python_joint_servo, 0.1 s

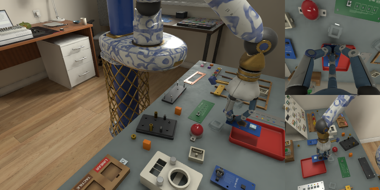R joints 36 60 46 98 -55 49 -47, 540 -33 81, -2 0 -100, 13 99 0, 11, tips 0 -12 147, 12 7 147, -13 7 147. Torso joints 585. Base. Camera 709 -555 480, -65 52 -56, 63 78 -2
arm.servo_j([0.631, 1.038, 0.798, 1.715, -0.967, 0.852, -0.822])
arm.gripper.move(0.011)
arm.move_thumb(0.000, -0.012, 0.147)
arm.move_index(0.012, 0.007, 0.147)
arm.move_middle(-0.013, 0.007, 0.147)
torso.move(0.585)
base.move(0.000, 0.000, 0.000)

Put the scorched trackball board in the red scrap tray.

arm.servo_j([0.507, 1.110, 0.782, 1.556, -0.947, 0.902, -0.790])
arm.gripper.move(0.000)
arm.move_thumb(0.000, -0.008, 0.145)
arm.move_index(0.008, 0.005, 0.145)
arm.move_middle(-0.008, 0.004, 0.144)
